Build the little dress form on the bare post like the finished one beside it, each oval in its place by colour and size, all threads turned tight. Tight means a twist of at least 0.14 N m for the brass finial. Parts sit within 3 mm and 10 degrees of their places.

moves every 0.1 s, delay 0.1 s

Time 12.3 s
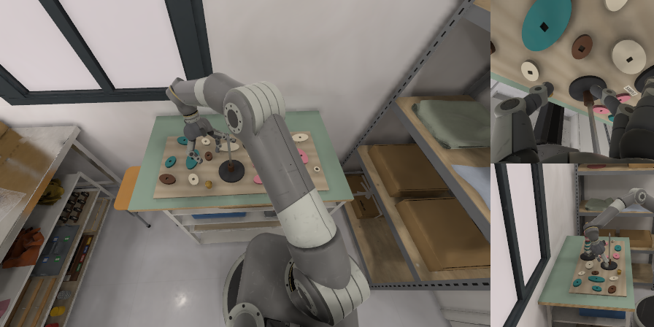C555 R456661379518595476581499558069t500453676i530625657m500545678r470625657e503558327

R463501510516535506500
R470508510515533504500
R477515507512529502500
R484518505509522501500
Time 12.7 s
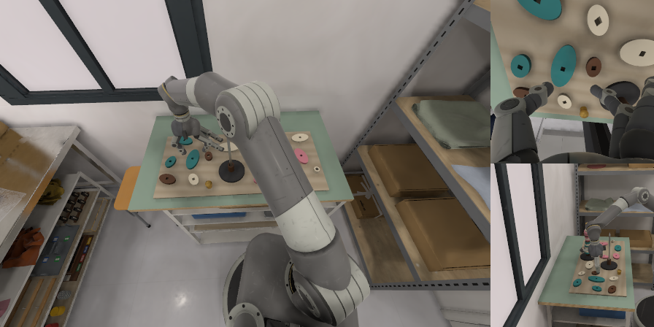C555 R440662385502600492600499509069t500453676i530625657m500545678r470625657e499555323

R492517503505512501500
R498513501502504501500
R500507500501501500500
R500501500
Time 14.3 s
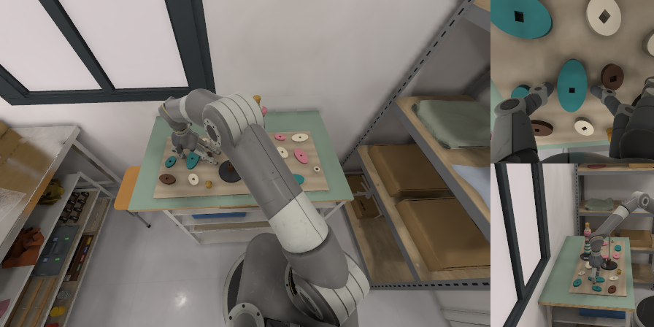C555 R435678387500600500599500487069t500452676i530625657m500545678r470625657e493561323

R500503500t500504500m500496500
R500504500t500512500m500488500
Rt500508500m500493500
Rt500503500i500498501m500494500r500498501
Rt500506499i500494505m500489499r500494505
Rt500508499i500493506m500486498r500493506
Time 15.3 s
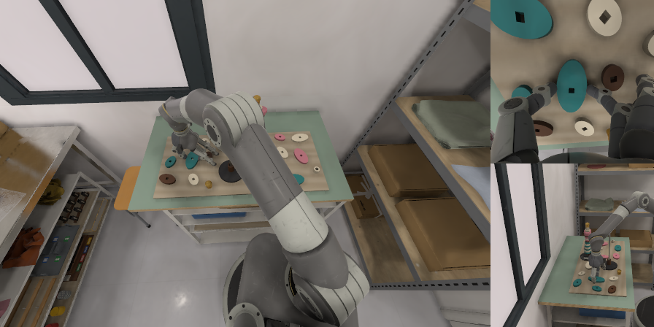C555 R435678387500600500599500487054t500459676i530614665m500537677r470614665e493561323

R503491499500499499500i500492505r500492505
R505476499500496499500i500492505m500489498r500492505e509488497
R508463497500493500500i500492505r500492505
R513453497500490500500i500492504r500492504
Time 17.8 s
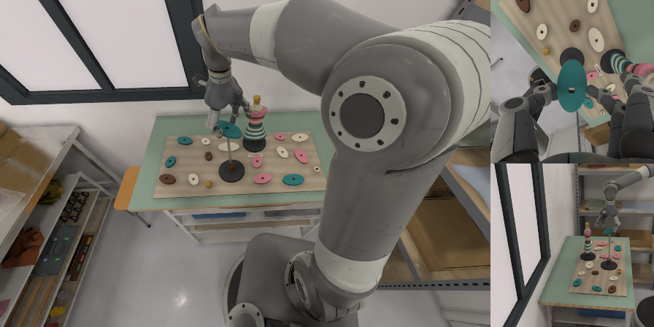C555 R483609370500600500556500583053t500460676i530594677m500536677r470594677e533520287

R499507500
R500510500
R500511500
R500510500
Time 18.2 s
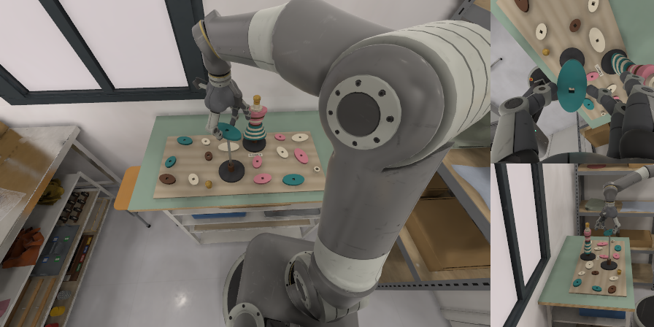C555 R483612370500600500556500583053t500460676i530594677m500536677r470594677e533520288

R500508500
R501506500500498500500
R501505500500490500500
R500504500500479500500
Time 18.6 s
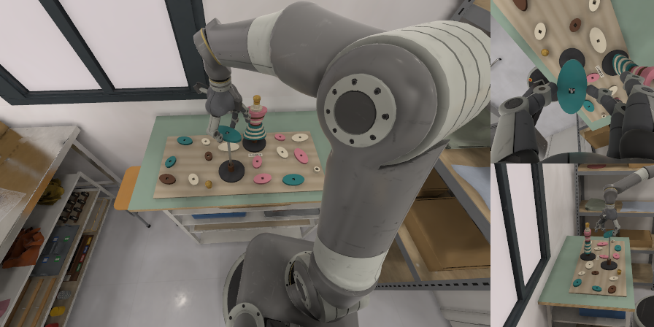C555 R483615370500600500555500584053t500460676i530594677m500536677r470594677e532520289

R500503500500469500500
R501502500500464500500
R501503501500470500500
R500505501500480500500
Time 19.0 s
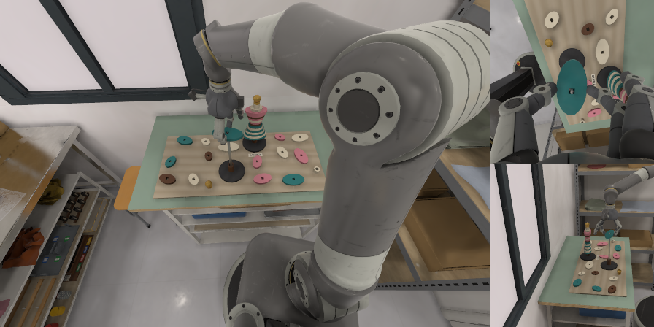C555 R483616370500600500515500599053t500460676i530594677m500536677r470594677e533521289

R500507501500490500500
R500509501
R499512501501499496500
R499513501501500491500
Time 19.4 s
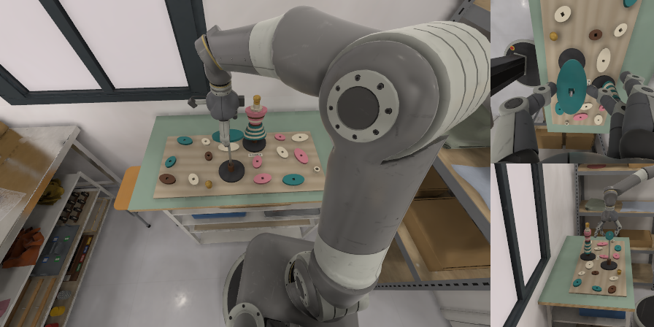C555 R483620370501600500496500600053t500460676i530594677m500536677r470594677e533521292

R498516501501500488500
R498519501501500486500
R498521501501500485500
R497522500501500484500
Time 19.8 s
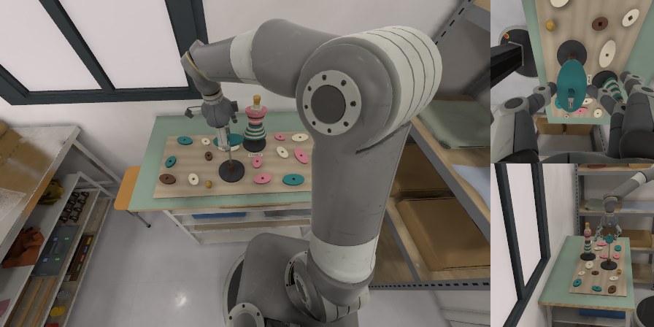C555 R482626370517599501496500600053t500460676i530594677m500536677r470594677e528524296

R497522500501500485500
R498522500500500487500
R499522500500500489500
R499523500501500492500e486514515
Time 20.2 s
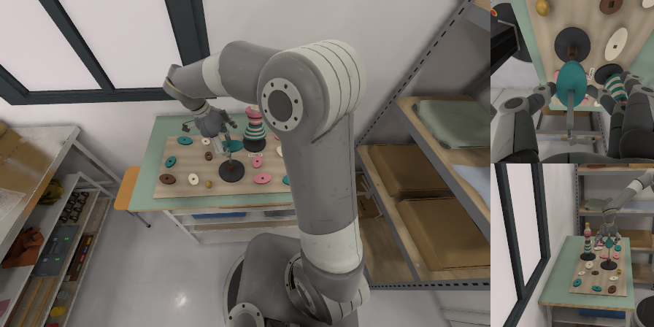C555 R482637370540592501496500600053t500460676i530594677m500536677r470594677e515532306

R499528500501500496500
R500535500
R500540500
R500541500
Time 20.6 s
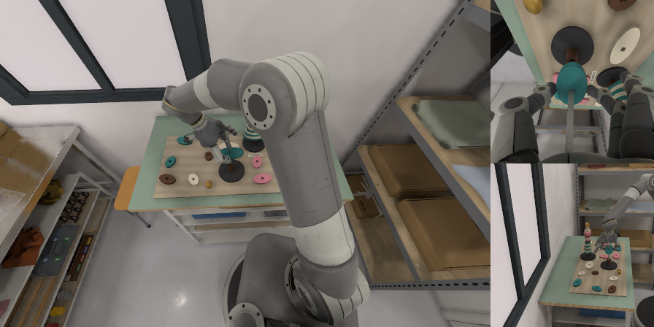C555 R481648370545589502496500600053t500459676i530594677m500536677r470594677e512537311

R500532500
R500520500
R500511500
R500508500
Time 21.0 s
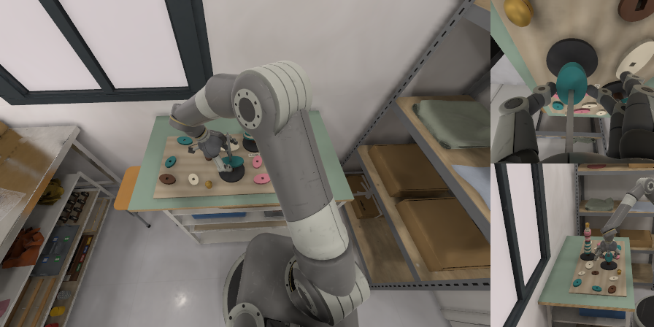C555 R481662370545589502496500600053t500459676i530594677m500536677r470594677e510542315

R500506500
R500504500t500507499m500492499
Rt500502500m500497500
R500502500t500499500m500501500
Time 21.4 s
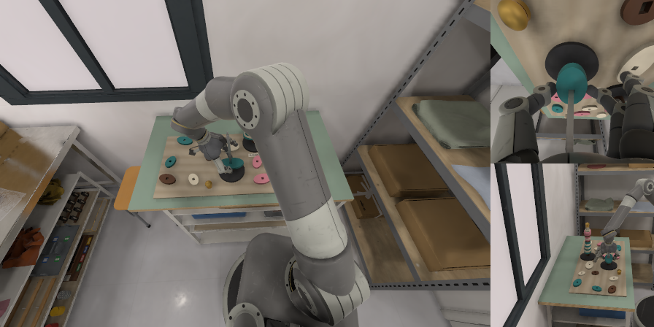C555 R481665370545589502496500600053t500460676i530594677m500536678r470594677e509543317

Rt500498500m500502500
Rt500497500m500503500
Rt500495500m500504500
Rt500495500i500515492m500505500r500515492
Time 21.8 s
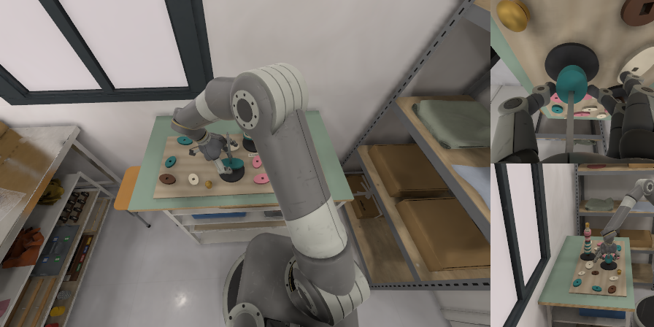C555 R481665370545589502496500600057t500458676i530594677m500538678r470594677e509543317

Rt500497500i500517491r500517491
Ri500520488m500503500r500520488
R499498500i500516489r500516489
R494495500i500513490r500513490
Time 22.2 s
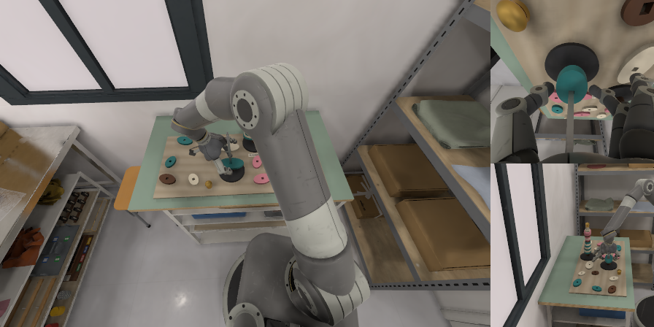C555 R481665370545589502496500600066t500454676i530610668m500543678r470610668e509543317

R488488500t500498500i500509493m500502500r500509493
R482478502499500502500
R480470510499501506500t500499500
R482466524500502511500r500501499
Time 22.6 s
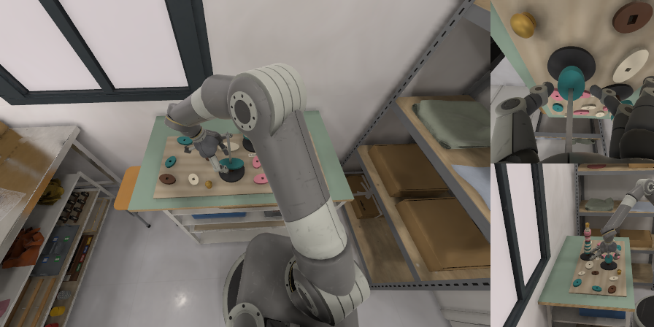C555 R476660370544590502496500600068t500453676i530624658m500544678r470624658e508543315

R488474537500502514500
R496493548499501517500
R505512552499500518500
R515526549500500518500
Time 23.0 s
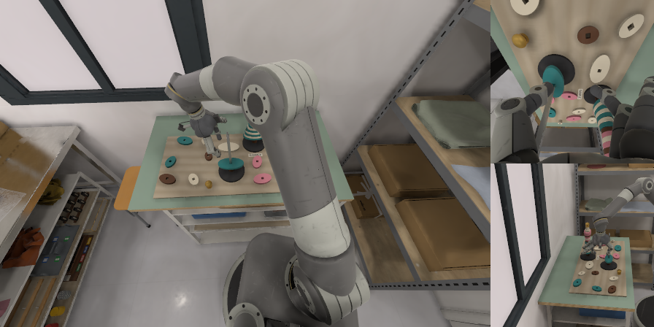C555 R470650386525597500498500600069t500453676i530624657m500545678r470625657e514543319

R519532539501500516500
R517534527501500512500e527517523
R511530517500500507500
R505522508500500504500
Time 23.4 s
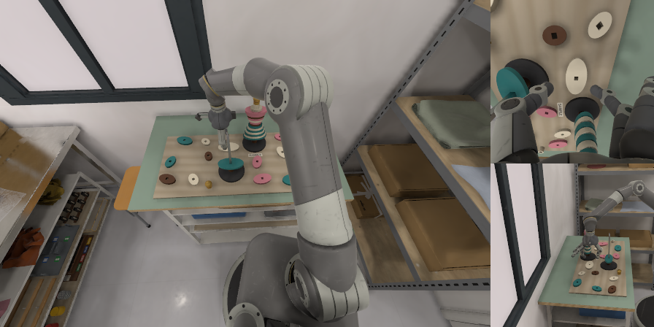C555 R476663403503600500498501600069t500453676i530624657m500545678r470625657e525551331

R502513502
hold
R501501500
hold
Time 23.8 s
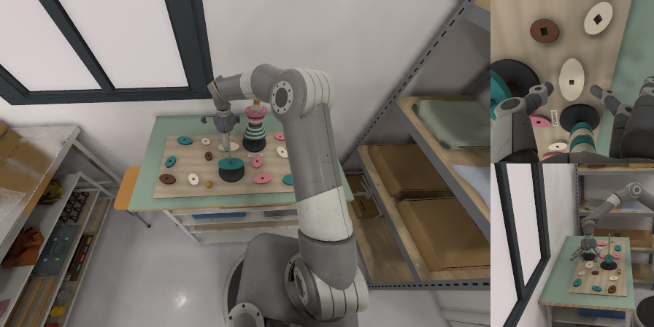C555 R477669405500600499498501600069t500453676i530624657m500545678r470625657e528554334

hold
R500507500501500500500
R500515500
R500519499
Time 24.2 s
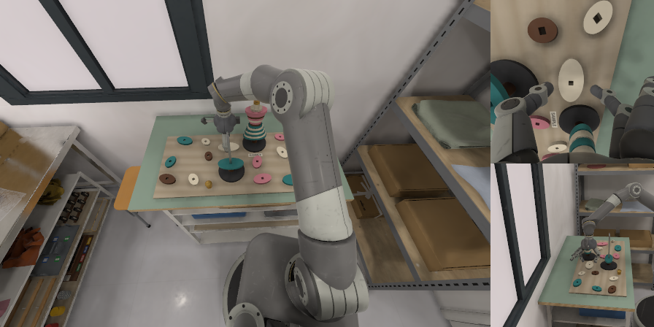C555 R477671405500600500498500600069t500453676i530624657m500545678r470625657e528554334

R500519500t500504500m500496501
R500514500t500512500m500488501
R500508500t500503500m500496500r500499501
R500504499t500506499i500497503m500491499r500495504
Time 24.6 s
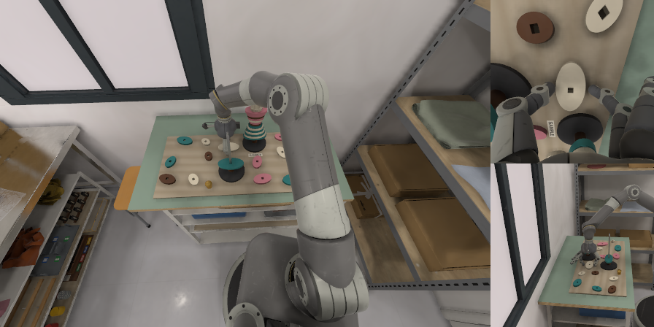C555 R477678405500600501498499600060t500457676i530624657m500541679r470625657e527558336

R500505499t500509498i500492506m500486497r500493506
Ri500491508r500493506
Rt500509499i500490507m500489498r500492506
Rt500509499i500494504r500492506
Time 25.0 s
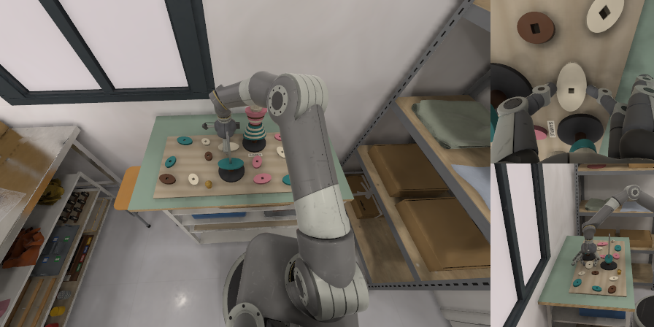C555 R477678405500600500498500600054t500459675i530615665m500536677r470618663e526558336

Ri500494504r500492506
R500503500i500492505r500492505
R500498500i500492505r500492505
R500490499501501500500
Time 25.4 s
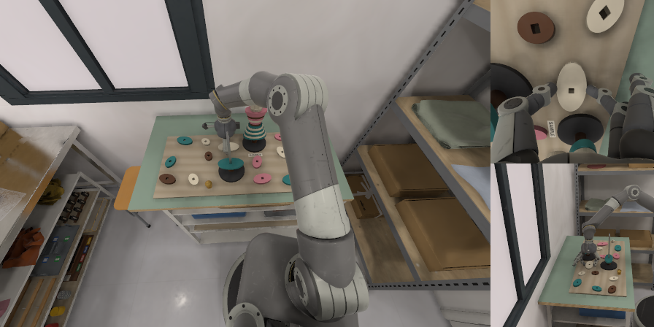C555 R477678405500600500498500600053t500460676i530606671m500536677r470608670e526558336

R500474497501502500500i500496502m500489498r500493504
R499460495500504500500
R499449494500506500500
R498442492500507500500i500497501r500497501
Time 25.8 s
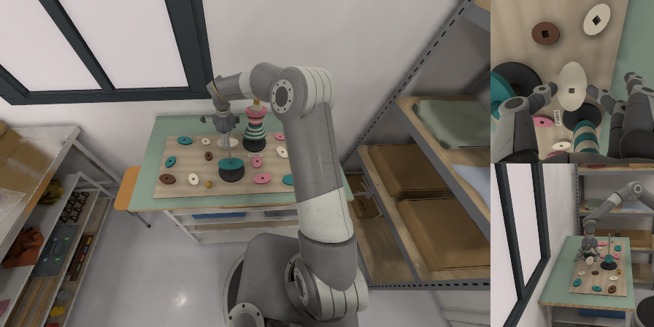C555 R477665403500600501503499600053t500460676i530601674m500536678r470601674e527552332

R498438489500508500500
R498437488499509500500i500497501r500497501
R498438488499509500500i500496501r500496501
R499439487499509499500e503481478
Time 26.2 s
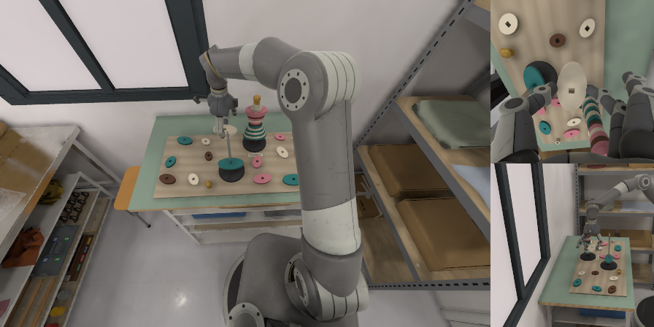C555 R476637399499600501516499599053t500460676i530597675m500536678r470597675e528540321

R502440482499510499500
R506443477499511500500
R510452467499513500500
R513464459499516500500
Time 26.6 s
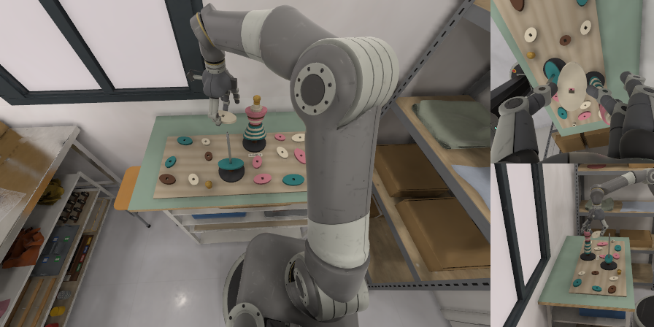C555 R478610387500600501534499594053t500460676i530594676m500536678r470594676e531527304

R512484458499516500500
R510501463499515499500
R506510475498511499500
R503510486499506500500
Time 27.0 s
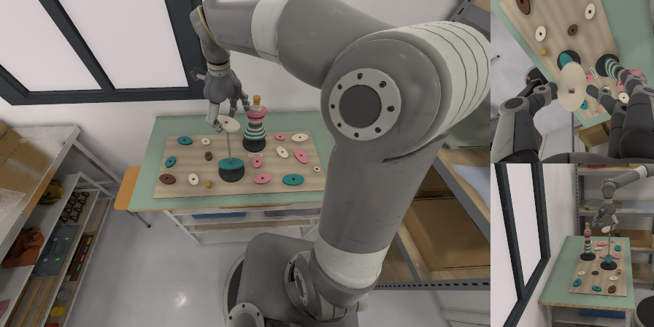C555 R483607372500600501554500584053t500460676i530594676m500536678r470594676e534520290

R502506494
hold
R499500500499500500500
hold
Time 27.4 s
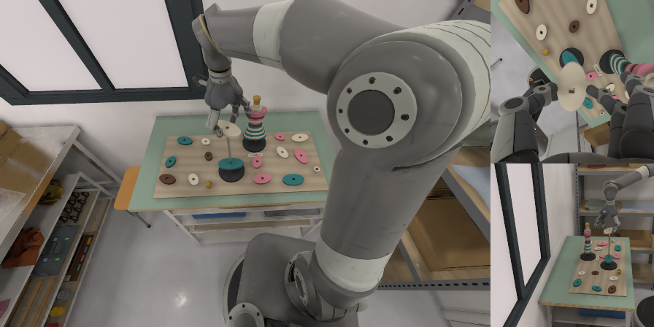C555 R483609370500600500555500583053t500460676i530594676m500536678r470594676e535520288

R500500500
hold
R500502499
R499505500
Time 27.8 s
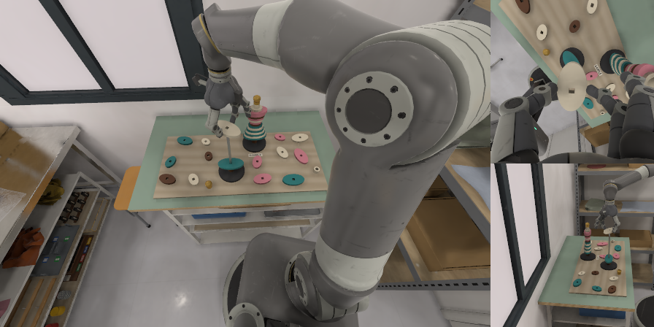C555 R483609370500600500556500583053t500460676i530594676m500536678r470594676e535520289

R499508500500499500500
R500510500
R500511500
R501511500
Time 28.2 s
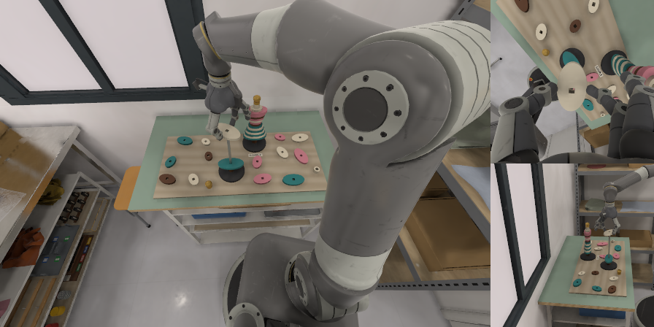C555 R483614370500600500555500584053t500460676i530594676m500536678r470594676e534521290

R501509500
R500506500500499500500
R500505500500490500500
R500504500500479500500
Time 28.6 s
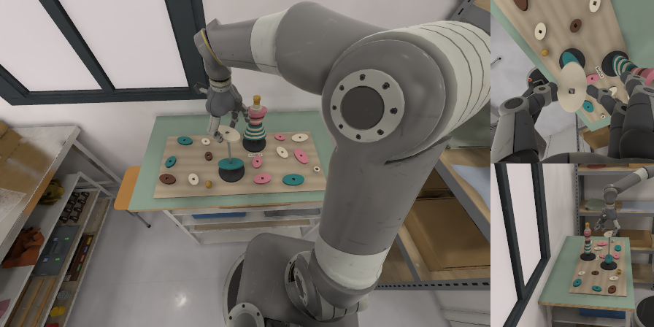C555 R482616370500600500552500585053t500460676i530594676m500536677r470594676e534521290

R500503500500469500500
R501502500500464500500
R501503501500470500500
R501504501500480500500
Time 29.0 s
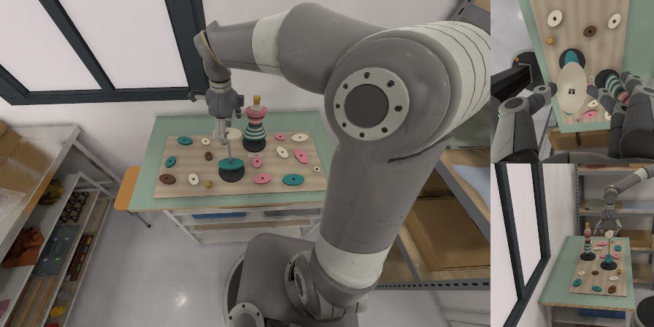C555 R482617370500600500504500600053t500460676i530594676m500536678r470594676e535521291

R500506501500490500500
R500509501501497499500
R499512501501500496500
R498513501500500492500
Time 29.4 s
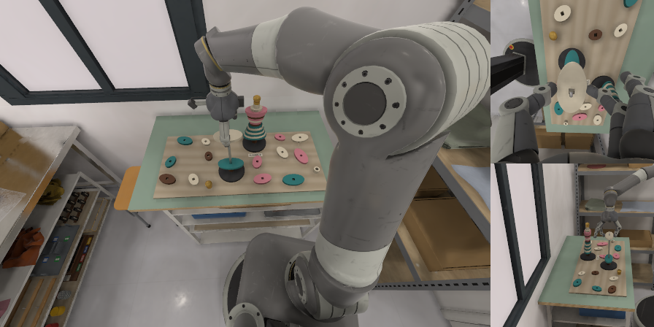C555 R482620370501600500495500600053t500460676i530594676m500536678r470594676e535521292

R498516501501500488500
R498519500501500485500
R498521500501500484500
R498522501501500485500
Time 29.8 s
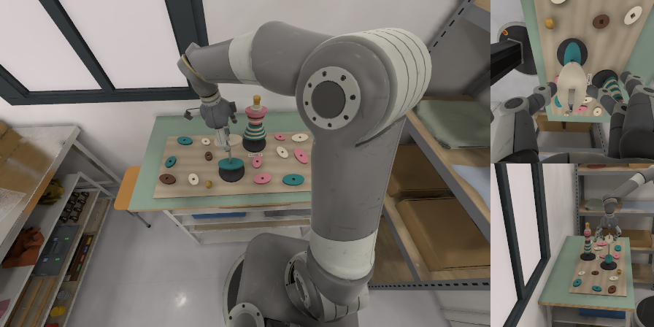C555 R482629370523597501496500600053t500460676i530594676m500536678r470594676e527526300

R498522500501500486500
R498522500501500487500
R498522500500500489500
R499522500500500492500
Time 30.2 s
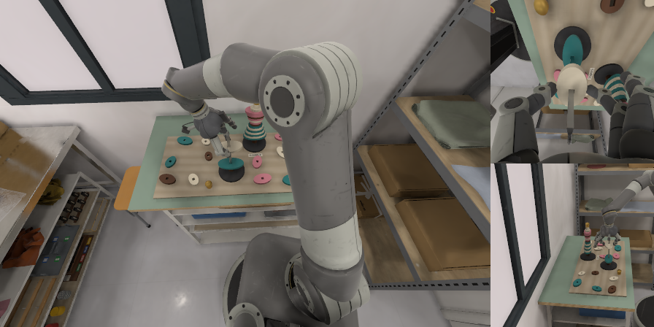C555 R481638370542591501496500600053t500460676i530594676m500536678r470594676e518533308

R500528500501500495500
R500535500e494514516
R500538501e497514516
R501535500
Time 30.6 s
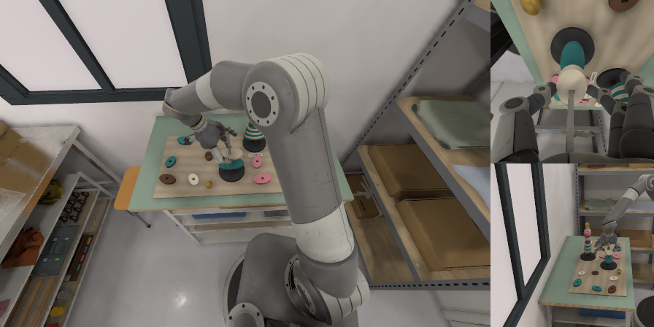C555 R481650370546589502496500600053t500460676i530594676m500536678r470594676e514537312

R500526500500499501500
R500518500
R500511500
R500507500t500507499m500492499
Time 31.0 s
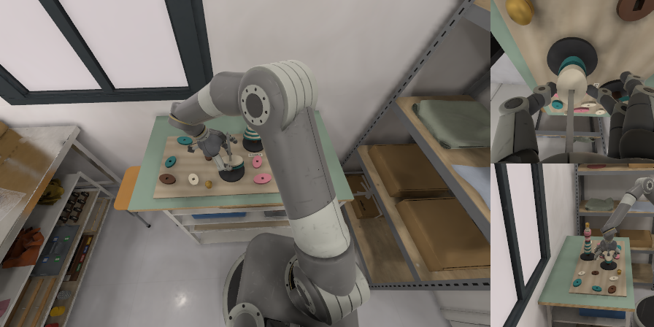C555 R481661370545589502495500600053t500460676i530594676m500536678r470594676e512542317

R500504500500500500500t500502500m500497500
Rt500499500m500501500
Rt500498500m500502500
Rt500496500m500503500
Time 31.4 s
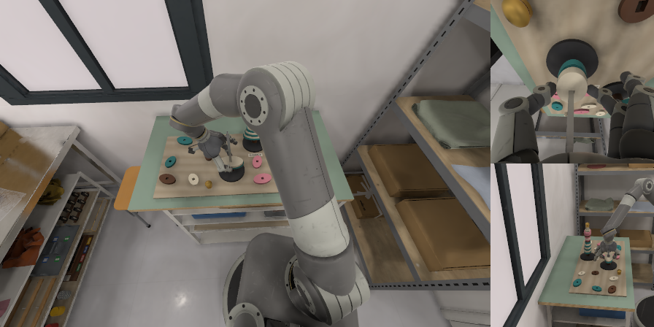C555 R481662370545589502496500600055t500459676i530594676m500537678r470594676e512543318

Rt500496500m500504500
Rt500495500i500514493m500505500r500514493
Rt500497500i500517491r500520489
Ri500521488m500503500
R498498500i500515490r500517488
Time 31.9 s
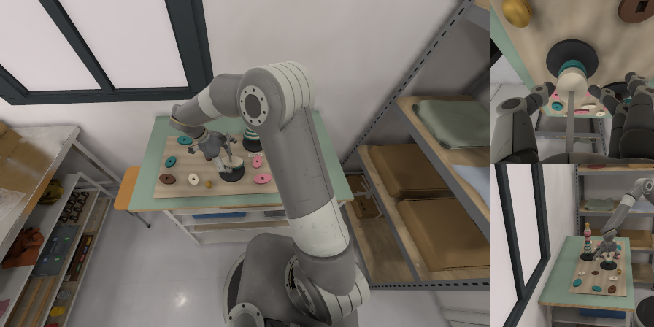C555 R481662370545589502495500600065t500454676i530605671m500542678r470605671e512543318

R494494500i500512491r500511492
R490484501500501500500i500508493m500501500r500509493
R487471502500503501500r500505496
R486458503500505502500i500503497
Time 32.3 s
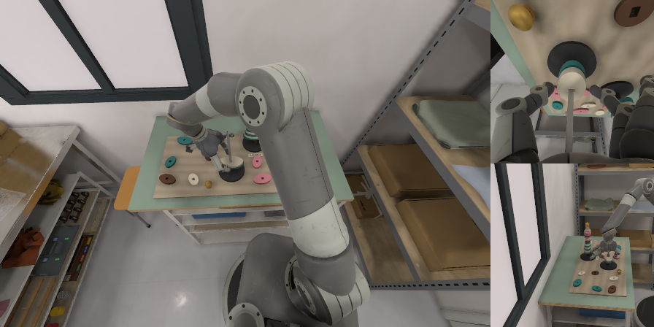C555 R479659370545589502496500600066t500454676i530621660m500544678r470622659e511542317

R488447503500506502500
R491439503500506502500
R496436503500506503500
R507438502500507504500
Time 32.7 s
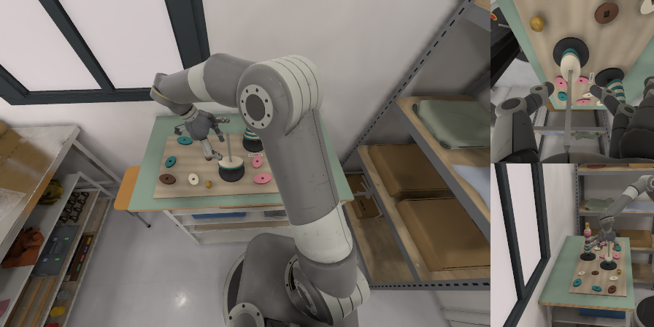C555 R473636372542591499504500600067t500454676i530624657m500544678r470625657e512537311

R522443498500506505500
R537460493500503506500
R552488488500500506500
R559512486500498505500
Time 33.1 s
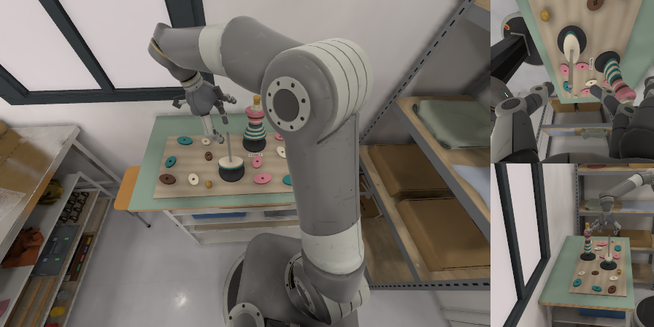C555 R481613371534594496512500599067t500454676i530624657m500544678r470625657e522527301

R558526487500497505500
R554533490500496505500
R552538493500496505500
R551540496500497505500
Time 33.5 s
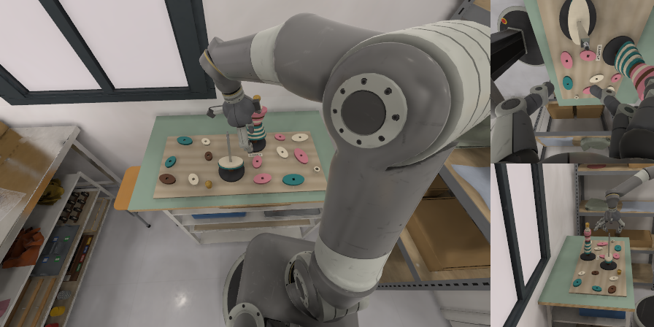C555 R506622365526597498507500600067t500454676i530624657m500544678r470625657e535520287

R550541499501498505500
R549543502501498506500
R547544505500498506500
R547545505500499507500
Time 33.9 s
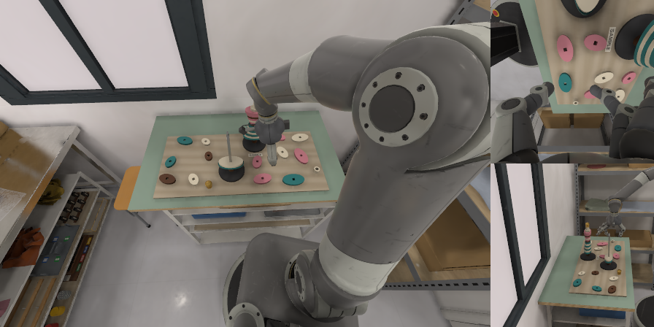C555 R529641365518598499503500600067t500454676i530624657m500544678r470625657e541519286

R546544499501498509500
R541538490501496509500
R531529481501495508500
R519522479501496505500e518501500
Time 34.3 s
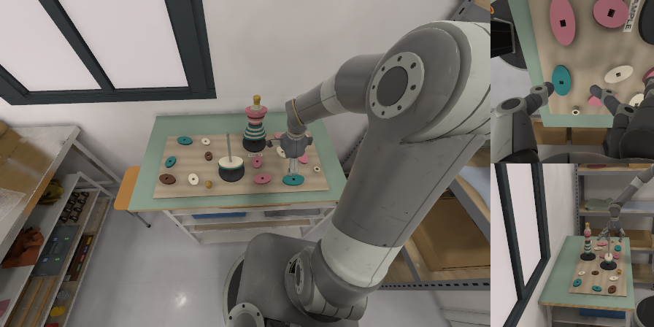C555 R548661364506600499499501600067t500454676i530624657m500544678r470625657e548522294

R509517486500497503500e512502503
R504512494e505503505
R501506498
hold
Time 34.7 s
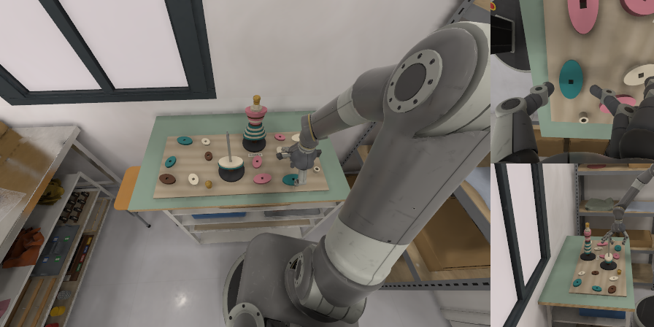C555 R554669358500600500494500600067t500454676i530624657m500544678r470625657e554523295

hold
hold
R500507501501500500500
R500514501
